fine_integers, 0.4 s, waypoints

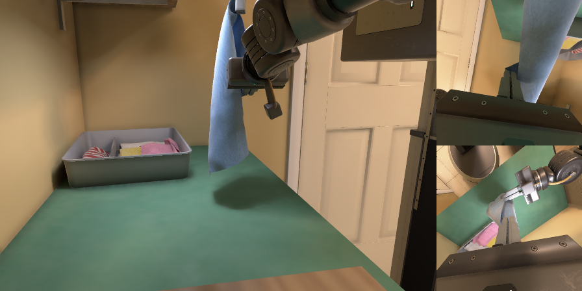R 449 -44 430, 4 20 -98, 33 92 21, 2. L 435 -17 255, -8 -92 -37, 100 -9 0, 2. Base. Camera 617 674 301, -16 -96 -24, -99 16 0
44944,-4438,42978,5314,30724,3288,179,43497,-1687,25540,15608,14300,-10558,186,0,0,0

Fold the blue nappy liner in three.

44993,-4993,42845,9646,29677,3342,46,43666,-1357,25696,15660,14483,-10314,0,1,-1,-4
